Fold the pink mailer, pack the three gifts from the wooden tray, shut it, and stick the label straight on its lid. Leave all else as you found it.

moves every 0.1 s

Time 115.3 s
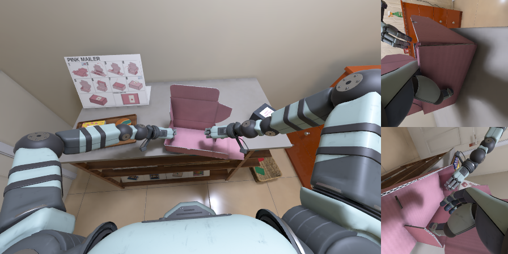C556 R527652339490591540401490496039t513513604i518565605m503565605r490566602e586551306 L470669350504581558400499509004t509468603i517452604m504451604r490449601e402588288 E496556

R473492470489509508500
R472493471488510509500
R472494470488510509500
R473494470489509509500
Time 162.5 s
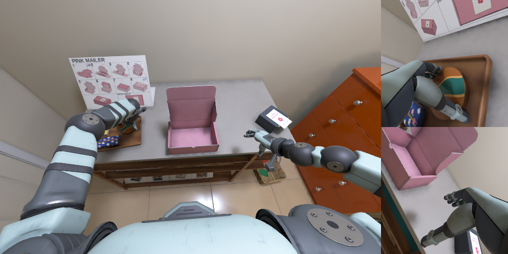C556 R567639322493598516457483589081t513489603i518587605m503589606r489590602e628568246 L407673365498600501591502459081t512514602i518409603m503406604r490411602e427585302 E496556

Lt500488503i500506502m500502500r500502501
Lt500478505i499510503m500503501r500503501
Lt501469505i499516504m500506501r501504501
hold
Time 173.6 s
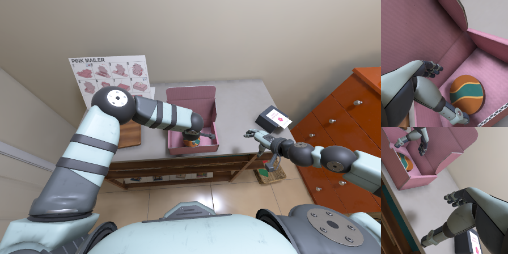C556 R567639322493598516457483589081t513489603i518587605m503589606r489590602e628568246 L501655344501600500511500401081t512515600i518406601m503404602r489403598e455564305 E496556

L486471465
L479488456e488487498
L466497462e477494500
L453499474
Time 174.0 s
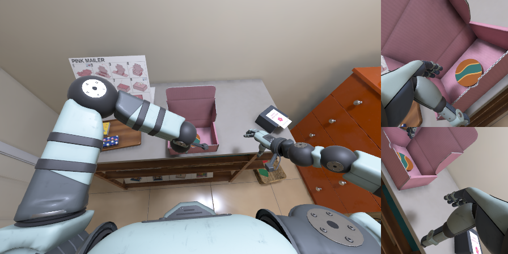C556 R567639322492598516457482589081t513489603i518587605m503589606r489590602e628569247 L490648328500600500511500401081t512517600i517405601m503404602r489403598e448556304 E496556

L445499486
L441498492
L441498495e439498486
L442498497500499500500e434501479
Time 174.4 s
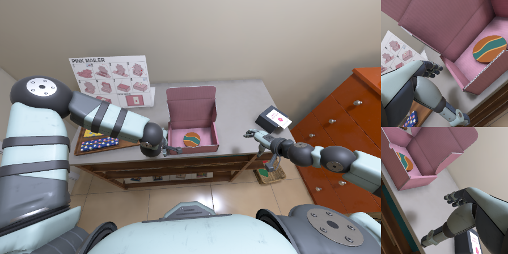C556 R567639322492598516457483589081t513489603i518587605m503589606r489590602e628568246 L467647324500600500511500401081t513517600i517405601m503404602r489403598e427553299 E496556

L442498500e432504471
L442498504e432506462
L441498509500499501500e434510455
L442499513e445513454
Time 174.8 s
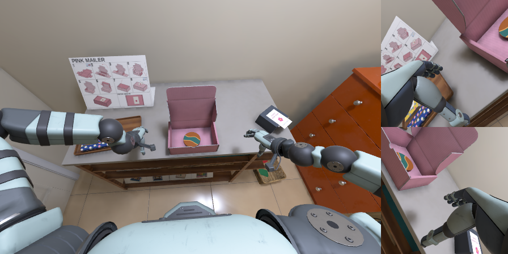C556 R567639322493598516457483589081t513489603i518587605m503589606r489590602e629568246 L444647325500600499512499401081t513517600i517405601m503404602r489403598e400556284 E496556

L444499517
L445499520
L446500521501499500500
L446500522
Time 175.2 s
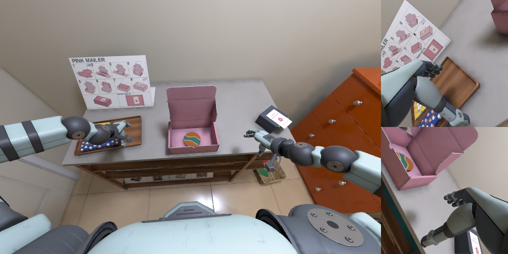C556 R567639322493598516457483589081t513489603i518587605m503589606r489590602e629568247 L424647332501600500513500401081t512517600i517405601m503404602r489403598e385560266 E496556

L447500522500499501500
L447499523
L448499523500499500500
L448499522
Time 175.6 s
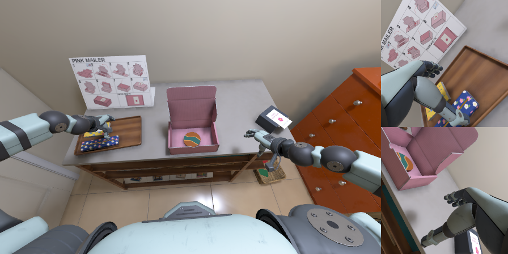C556 R567639322493598516457483589081t513489603i518587605m503589606r489590602e629568246 L399647342501600499514499401081t512517600i517405601m503404602r489403598e382562261 E496556

L448500522500499500500e501507504
L448499522
L447500522501498500500
L450501521
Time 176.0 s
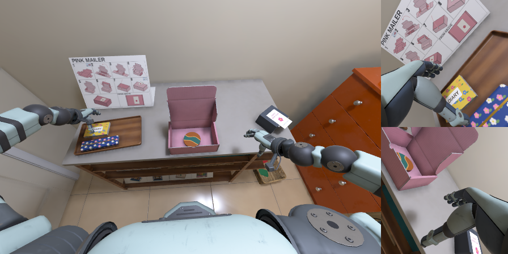C556 R567639322493598516457483589081t513489603i518587605m503589606r489590602e629568246 L377647351501600500516500401081t512517600i517405601m503404602r489403598e383565264 E496556

L457509518
L467515514
L480518507
L492515502
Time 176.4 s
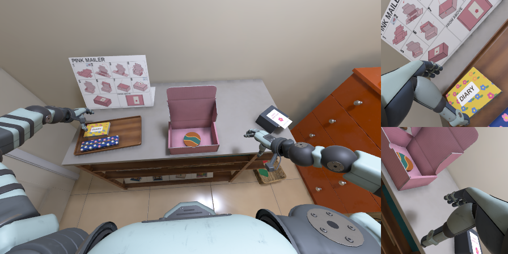C556 R567639322493598516457483589081t513489603i518587605m503589606r489590602e629568246 L365653356501600500516500401081t512517600i517405601m503404602r489403598e387570272 E496556

L499508499
hold
L501499499
hold
hold
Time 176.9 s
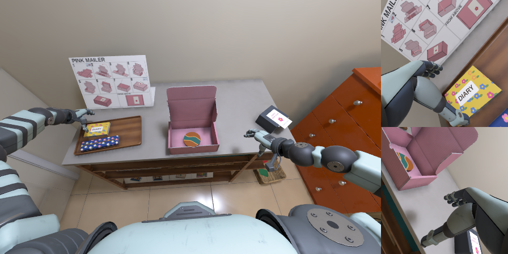C556 R567639322493598516457483589081t513489603i518587605m503589606r489590602e629568246 L364654356500600500516500401081t512517600i517405601m503404602r489403598e388572273 E496556

hold
hold
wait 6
L501506497500499500500t500499501i500502501m500503501r500500501
L502514496t500496503i500505503m500505503r500503503
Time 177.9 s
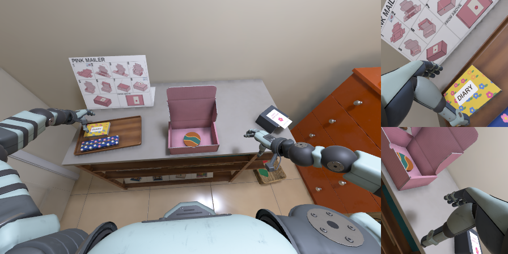C556 R567639322493598516457483589081t513489603i518587605m503589606r489590602e629568246 L365655356500600500516500401081t512517600i517405601m503404602r489403598e388572273 E496556

L503522495501499500500m500505502r500504503
L503525495i500502501m500501500r500505503
L502522496t500497501i500501501m500501500
L501515498501500500500
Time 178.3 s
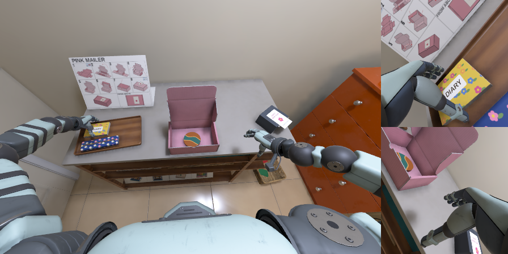C556 R567639322493598516457483589081t513489603i518587605m503589606r489590602e629568246 L366665354500600501517501401081t512513602i517409603m503408604r489408602e388578274 E496556

L500506499m500501501r500501500
hold
hold
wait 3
L501499499
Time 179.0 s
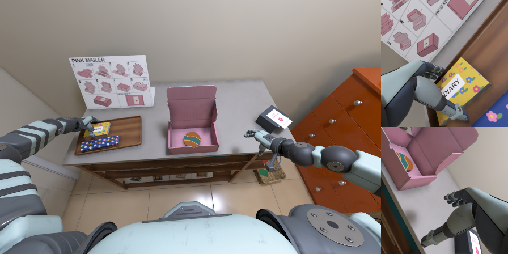C556 R567639322493598516457483589081t513489603i518587605m503589606r489590602e629568246 L365667354500600502517501402081t512512603i517409604m503409605r489409602e389579274 E496556

hold
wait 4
L501500499
L501503499
L501505499
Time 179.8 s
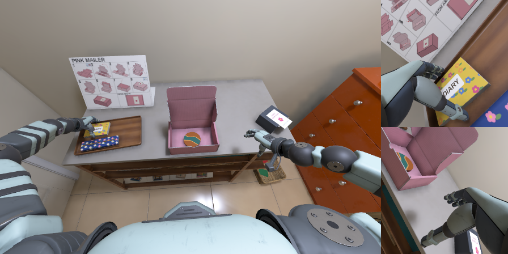C556 R567639322493598516457483589081t513489603i518587605m503589606r489590602e629568246 L366667354500600502517502402081t512512603i517409604m503409605r489409602e389579274 E496556

L500505499
L500505499
L500505499
L501505499
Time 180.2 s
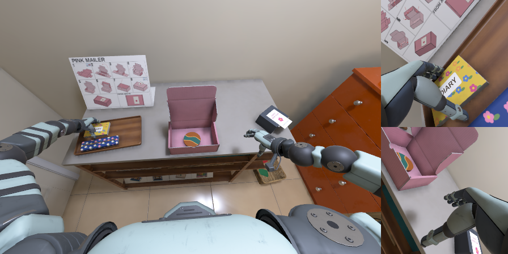C556 R567639322493598516457483589081t513489603i518587605m503589606r489590602e629568246 L366669355500600502517502402081t512512603i517409603m503409605r489409602e389581275 E496556

L501506498
L500507498
L500506499
L500504499i500502501
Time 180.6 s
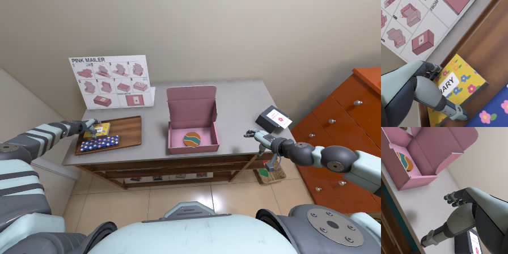C556 R567639322493598516457483589081t513489603i518587605m503589606r489590602e629568246 L366672354500600502517502402081t512512603i517408603m503409605r489409602e390583276 E496556

hold
Li501502501
Li501502501
hold
Li500502501
Lt500499500i500503501m500501500r500501501
Lt500496502i500502501m500505501r500505501
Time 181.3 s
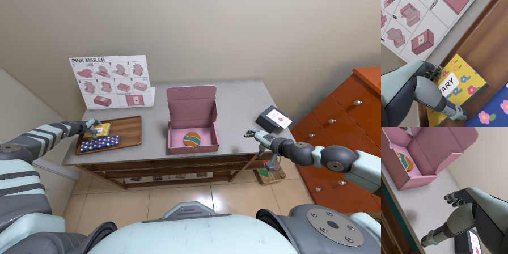C556 R567639322493598516457483589081t513489603i518587605m503589606r489590602e629568246 L366672355500600502517502402081t512511603i518410604m503410605r489409602e390583276 E496556

Lt500493502m500508500r500508500
Lt500490502m500511500r500511500
Lt500498500m500507500r500501500
Lt500486503i499506502m500500501r500502501
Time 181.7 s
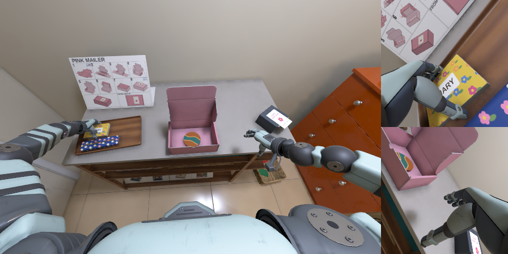C556 R567639322493598516457483589081t513489603i518587605m503589606r489590602e629568246 L366672355500600502517502402081t513510603i518411604m503414604r489414602e390583276 E496556

Lt500476503i499511503m500502501r501503501
Lt500468503i499515504m500505502
L500500499m500507501
Lt500471502r500505501
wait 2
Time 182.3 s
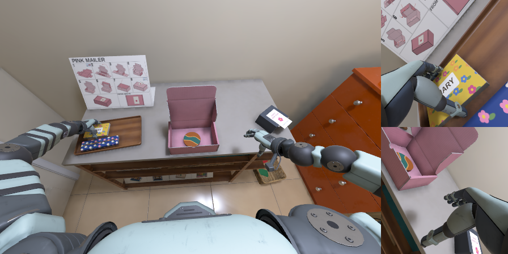C556 R567639322493598516457483589081t513489603i518587605m503589606r489590602e629568247 L366672355500600502517502402081t512507604i518411604m503413605r489413602e390583276 E496556

hold
hold
hold
hold
hold
Lt499471502
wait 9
Lt498472502i500515504r501506501
L500500500
L500496500
L500490499
L500479499
L503469498
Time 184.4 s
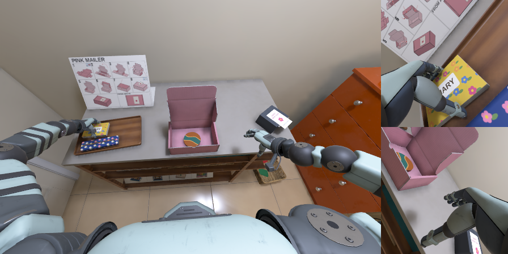C556 R567639322493599516457483589081t513489603i518587605m503589606r489590602e629568246 L366669354500600501517501402081t512507604i518411604m503413605r489413602e389580274 E496556

L514462494e488474484
L526462489
L537468485500501501500
L544477482
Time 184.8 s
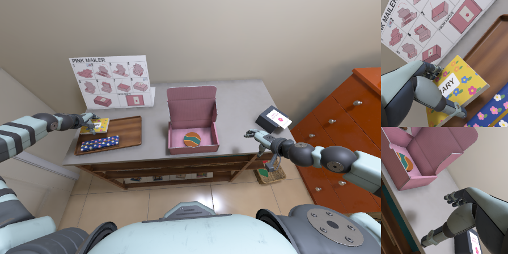C556 R567639322493598516457483589081t513489603i518587605m503589606r489590602e629568246 L373656352500600502517502402081t511507604i518411604m503413605r489413602e384570266 E496556

L547483480500502500500
L549485479
L549489478t501472502i500514503
L550493478499501500500
